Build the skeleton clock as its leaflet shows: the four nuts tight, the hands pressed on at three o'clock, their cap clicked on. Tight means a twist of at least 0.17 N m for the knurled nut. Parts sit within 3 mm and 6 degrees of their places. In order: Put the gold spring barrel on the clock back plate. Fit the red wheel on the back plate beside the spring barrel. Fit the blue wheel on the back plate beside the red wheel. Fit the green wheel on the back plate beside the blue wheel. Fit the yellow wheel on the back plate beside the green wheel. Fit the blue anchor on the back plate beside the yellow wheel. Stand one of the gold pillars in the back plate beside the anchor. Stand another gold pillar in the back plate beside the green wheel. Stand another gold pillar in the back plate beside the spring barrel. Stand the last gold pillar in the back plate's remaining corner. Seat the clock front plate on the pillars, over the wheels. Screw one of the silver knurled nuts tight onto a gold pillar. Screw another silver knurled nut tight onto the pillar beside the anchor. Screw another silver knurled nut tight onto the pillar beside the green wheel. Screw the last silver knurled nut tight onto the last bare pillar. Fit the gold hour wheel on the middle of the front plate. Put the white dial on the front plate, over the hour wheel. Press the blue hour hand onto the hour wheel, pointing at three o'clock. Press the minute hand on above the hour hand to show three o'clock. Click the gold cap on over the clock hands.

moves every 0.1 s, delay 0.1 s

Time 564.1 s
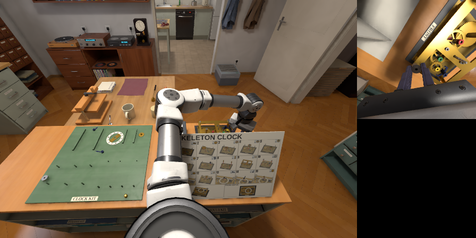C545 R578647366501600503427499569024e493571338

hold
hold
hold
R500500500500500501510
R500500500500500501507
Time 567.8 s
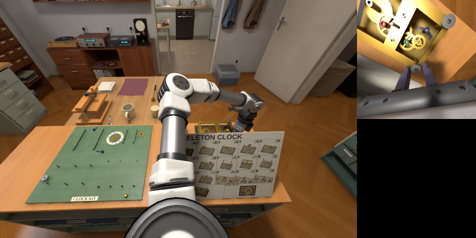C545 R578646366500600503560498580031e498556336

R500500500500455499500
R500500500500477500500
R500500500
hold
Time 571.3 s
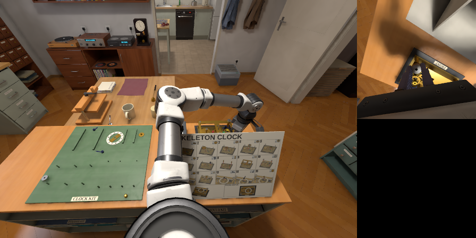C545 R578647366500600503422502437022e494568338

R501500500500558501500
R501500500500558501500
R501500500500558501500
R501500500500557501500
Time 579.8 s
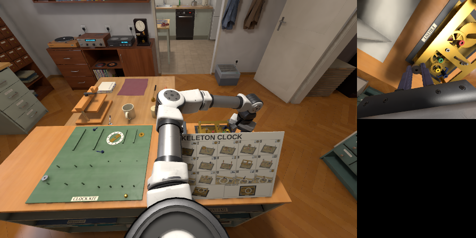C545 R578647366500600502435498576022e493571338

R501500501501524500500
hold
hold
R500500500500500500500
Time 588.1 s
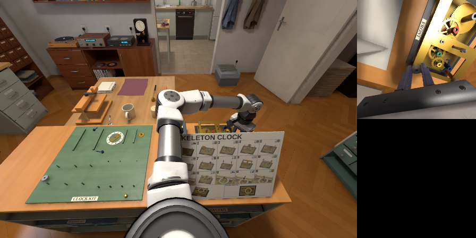C545 R578648366500600503451498587023e493572338

R500500500500504500500
hold
hold
R500500500500499500510
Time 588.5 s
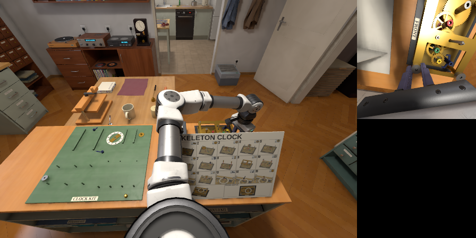C545 R578648366500600503454498589023e493572338

R500500500500499500508
hold
hold
R500500500500499500500
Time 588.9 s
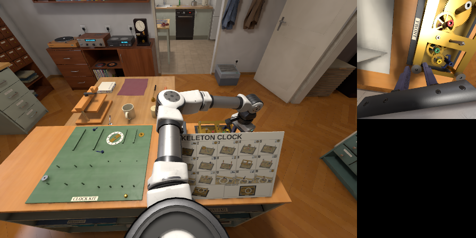C545 R578648366500600503453498588033e493572338

R500500500500482500500
R500500500500460499500
R500500500500447499500
R500500500500444499500
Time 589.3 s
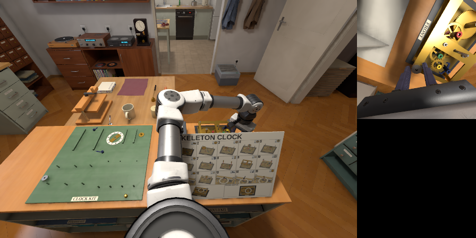C545 R578648366500600503425498566031e493571338

R500500500500444499500
R500500500500444499500
R500500500500443499500
R500500499499443499500
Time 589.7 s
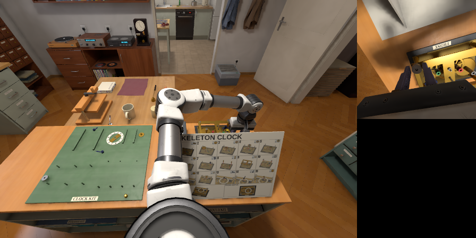C545 R578648366500600503402501482031e494570338

R500500499499444499500
R500500500500444499500
R500500500500443499500
R500500500500443499500
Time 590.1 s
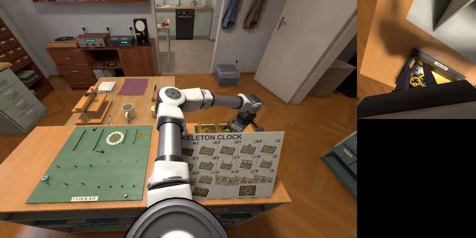C545 R578648366500600503437502423031e494569338

R500500500500444499500
R500500500500444499500
R500500500500443499500
R500500500500443499500
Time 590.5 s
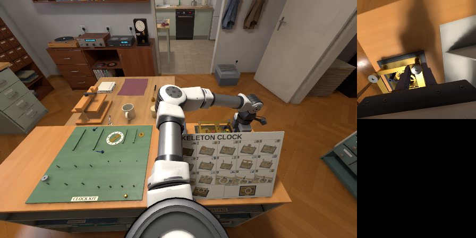C545 R578648366500600503512503401031e494567338

R500500500500444499500
R500500500499444499500
R500500500499443499500
R500500500500443500500
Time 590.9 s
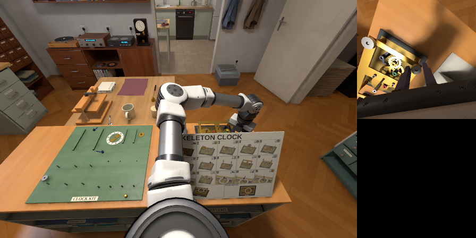C545 R578648366500600503580501440031e495565338

R500500500500444500500
R500500500500444499500
R500500500500443499500
R500500500500443499500
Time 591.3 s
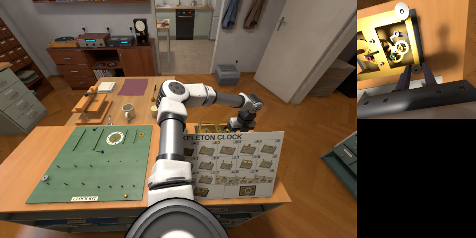C545 R578648366500600503597499526031e496562337

R500500500500444499500
R500500500500445500500
R500500500500462500500
R500500500500483500500
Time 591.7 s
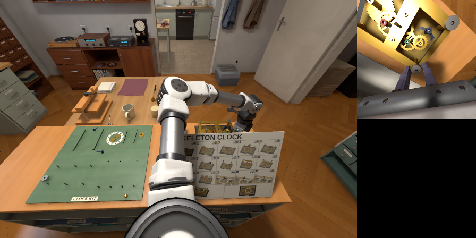C545 R578648366500600503559498581031e497560337

hold
hold
R500500500500500500469
hold
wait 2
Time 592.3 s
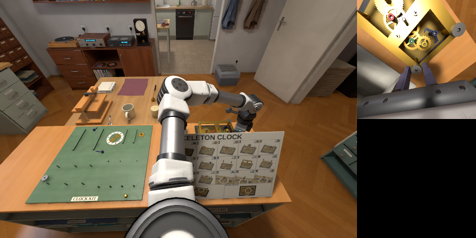C545 R578648366500600503553498585031e497559337

hold
hold
R500500500500502500500
R500500500500518500500
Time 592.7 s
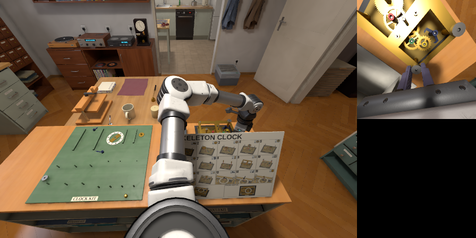C545 R578648366500600503554498584024e497559337

R500500500500539500500
R500500500500552501500
R501500500500556501500
R501500500500556501500
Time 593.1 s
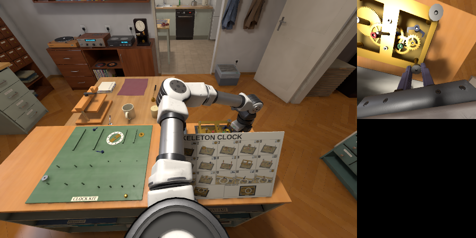C545 R578648366500600503590499544024e496561337

R501500500500556501500
R501500500500556501500
R501500500500556501500
R501500500500556500500
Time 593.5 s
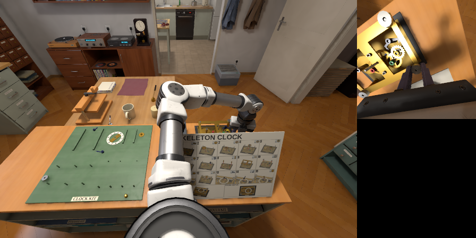C545 R578648366500600503590501457024e495564338

R501500500500556500500
R501500500500556501500
R501500500500556501500
R501500500500557501500
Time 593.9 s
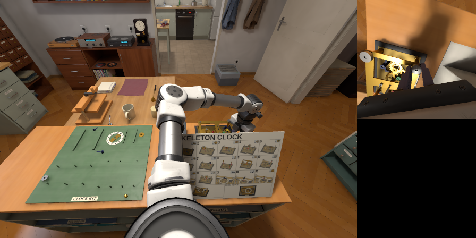C545 R578648366500600502542502409023e495566338

R501500500500556500500
R501500500500546500500
R501500500500534500500
R501500500500527500500
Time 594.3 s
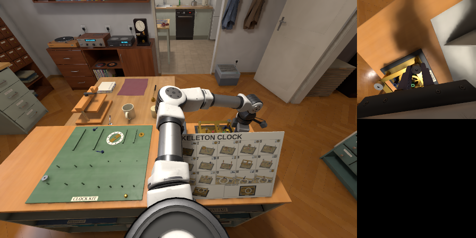C545 R578648366500600502473502404023e494568338

R501500500500524500500
R501500500500516500500
R501500500500507500500
hold
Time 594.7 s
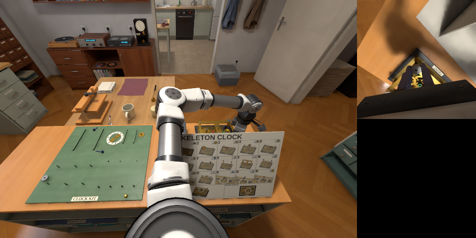C545 R578648366500600502447502415023e494569338

hold
R501500500501513500500
R501500500501526500500
R501500500500532500500
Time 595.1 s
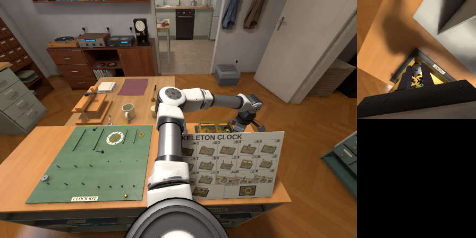C545 R578648366500600503433502426023e494569338

R501500500500531500500
R501500500500525500500
R501500500500517500500
R501500500500512500500
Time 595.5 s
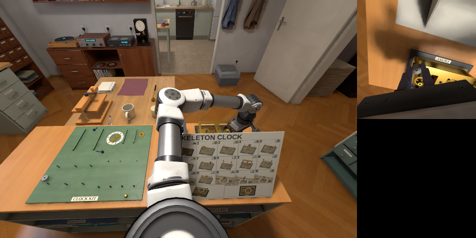C545 R578648366500600503412501452023e494570338

R500500500500499500500
hold
hold
hold
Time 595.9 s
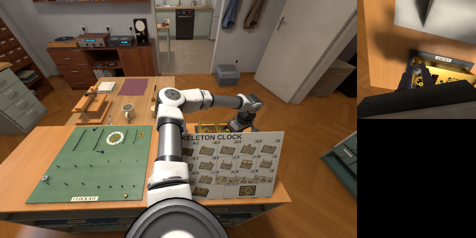C545 R578648366500600502412501453023e494570338

hold
R500500500500509500500
R500500500500519500500
R500500500500525500500
R500500500500524500500
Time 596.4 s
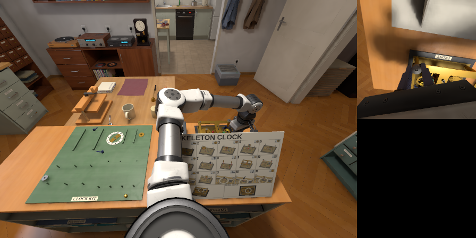C545 R578648366500600502407501464024e493570338

R500500500500516500500
hold
hold
hold
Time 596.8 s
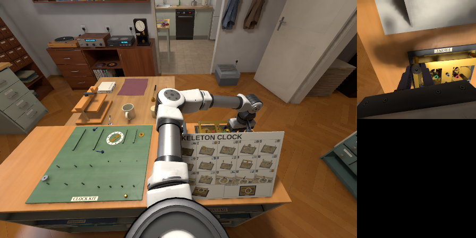C545 R578648366500600502401501486024e493570338

R500500500500509500500
R500500500500517500500
R500500500500514500500
hold
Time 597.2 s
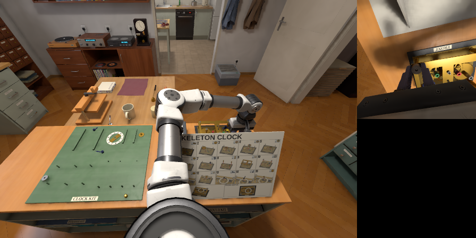C545 R578648366500600502400500497024e493571338

hold
R500500500500510500500
R500500500500519501500
R500500500500524501500
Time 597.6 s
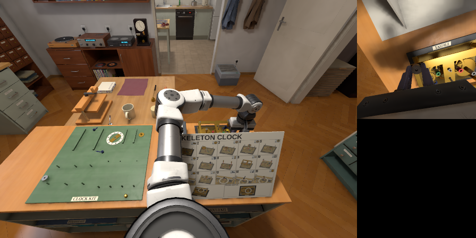C545 R578648366500600502400500507023e493571338

R500500500500523500500
R500500500500516500500
hold
hold
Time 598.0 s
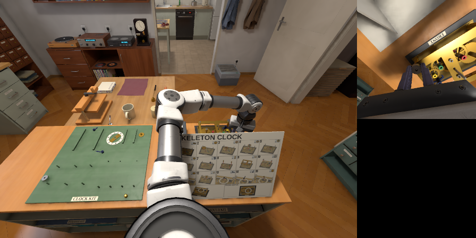C545 R578648366500600502406499534023e493571338

R500500500501501500510
hold
R500500500500501500500
hold
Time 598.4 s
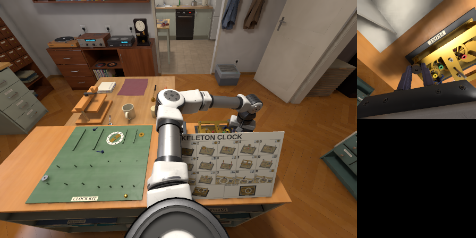C545 R578648366500600503406499535031e493571338

hold
hold
R499487500500499500504
R497473500500498500500
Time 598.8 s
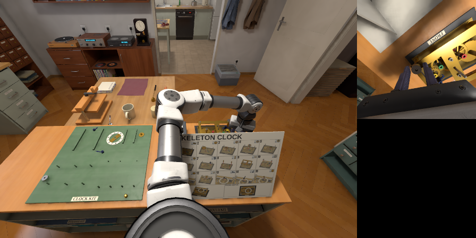C545 R578648366500600502407499536037e493571338

R486463500500494500500
R472463500500491500500
R458472501500489500500
R449485502500489500500
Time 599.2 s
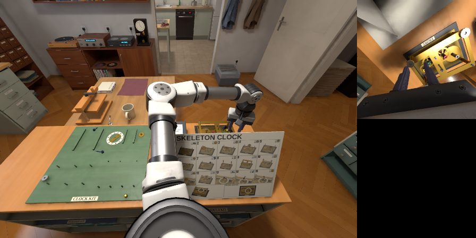C545 R570633366500600503404500527037e487564337

R444497503499489500500
R443502503499489500500
R443504502499489501500
R443504502500489501500
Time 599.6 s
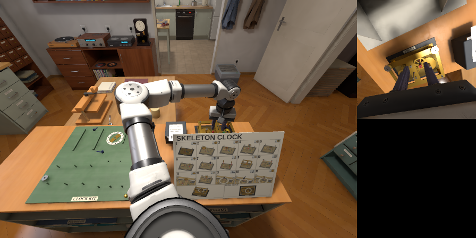C545 R547632367500600502401500511037e467560331

R444504502500488500500
R443504502500488500500
R443504501499489500500
R443504500499489500500
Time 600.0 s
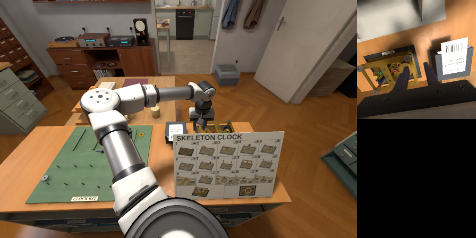C545 R520634367500600502400500493037e446559318

R444504498500489500500
R444504497500489501500
R444504495500489501500
R444504494500489500500
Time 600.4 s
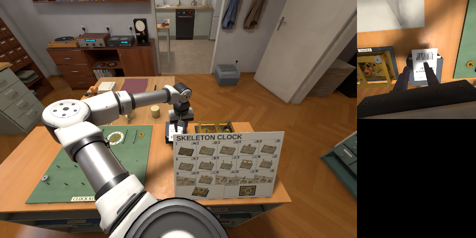C545 R500635366499600502402500479037e435559308

R444504493500488500500
R444504491499488500500
R444504489499489500500
R445505488500489500500
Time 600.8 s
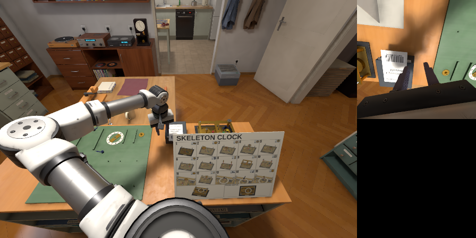C545 R476637363499600501407500463037e424559294

R445505487500489500500
R446504485500489500500
R446504484500489500500
R446504483500488500500
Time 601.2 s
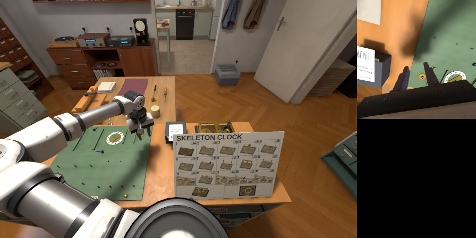C545 R454639357500600501414500449037e417560279

R446504482499488500500
R447504480499489500500
R447505480500489500500
R447505479500489501500
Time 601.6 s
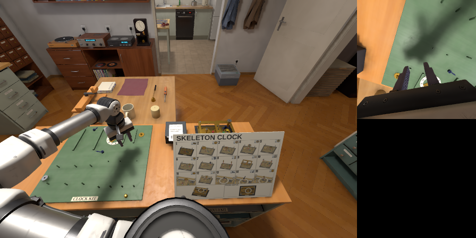C545 R429641348500600501425500434037e412561261

R448504479500489501500
R448504480500489500500
R447505480500489500500
R447505480500488500500
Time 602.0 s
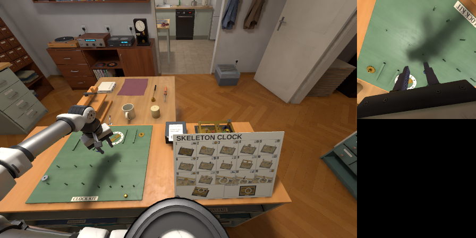C545 R407642339500600501436500423037e411562251

R447504479500488500500
R447504479500489500500
R447504479499489500500
R447505480499489500500
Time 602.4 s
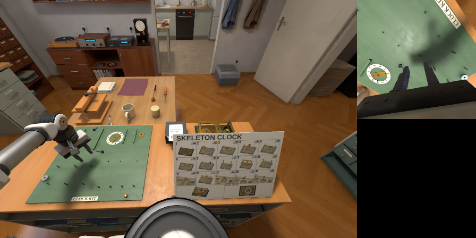C545 R387644331500600501448500415037e410564246

R447505480500489500500
R447505480500489501500
R447505479500488501500
R449505480500489500500
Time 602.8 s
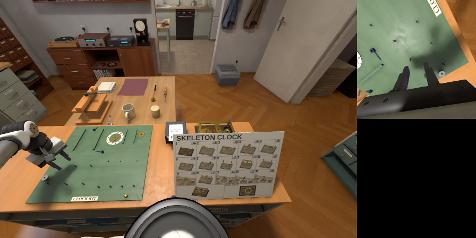C545 R366646323500600500463500407037e410568246

R452505481500490500500
R458507485500491500500
R470510489500493501500
R482512494500495501500
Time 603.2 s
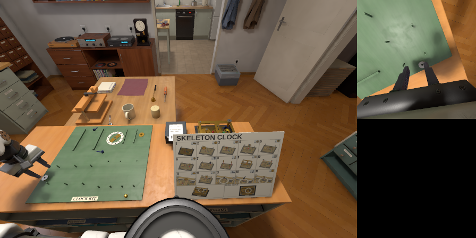C545 R347648315501600500476501403037e410574251

R491509498500497501500
R497505500
R499502500
hold
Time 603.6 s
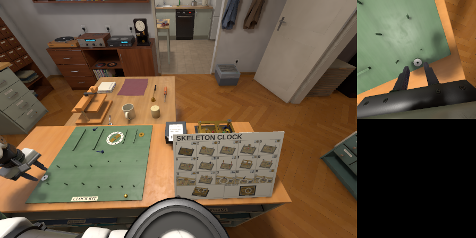C545 R343651314500600500480500402037e410577254

hold
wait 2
R500510498
R500521497
R500524498
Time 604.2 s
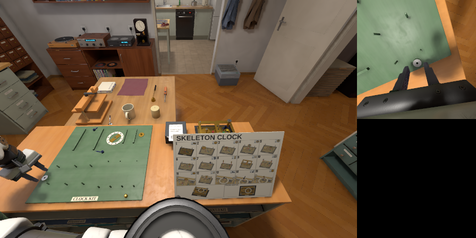C545 R343654313500600500480500402037e410578254

R500518500
R500510500
hold
hold
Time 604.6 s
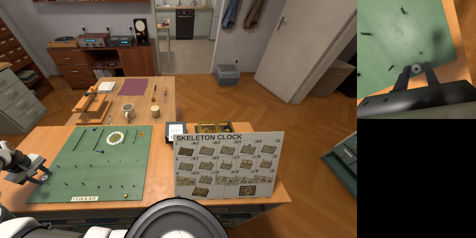C545 R343660313500600500480500402037e410582255

hold
R500500500500500500463
hold
hold
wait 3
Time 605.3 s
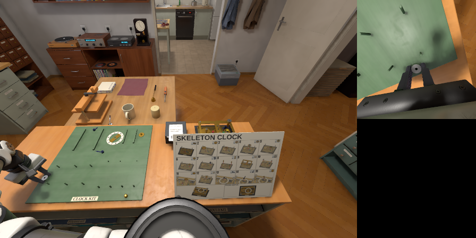C545 R343660313500600500480500402023e410582255

hold
hold
R501487500500499500500
R504474501500497500500
R516466506500494500500
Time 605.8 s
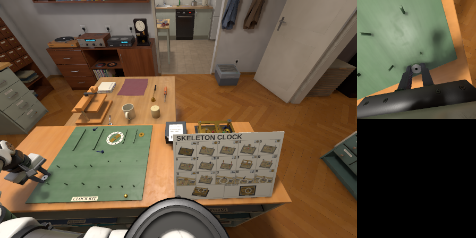C545 R344659313500600500480500402022e410581254

R532470513500491500500
R544479519499489500500
R550489521500488499500
R553494522500488499500
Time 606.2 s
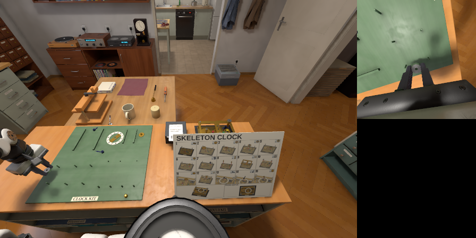C545 R354647318499600500491500400022e410571248

R553495521500489499500
R553495522500489499500
R553496522500488499500e502485505
R554495522500488499500
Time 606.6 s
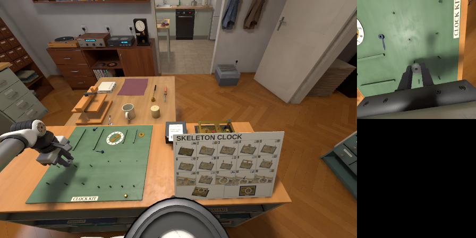C545 R376645326500600500508500400022e410565245

R553495522500488499500
R553495522500488499500
R552496522500489499500
R552496521500489500500
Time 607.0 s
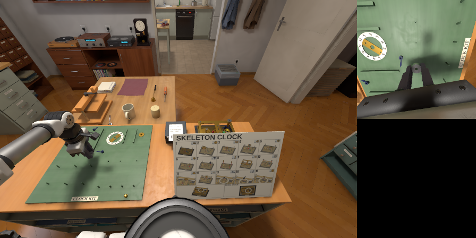C545 R401643337500600501527501404022e411559251

R552495521500488500500
R552495522500488500500
R552496522500488499500
R552496522500489499500
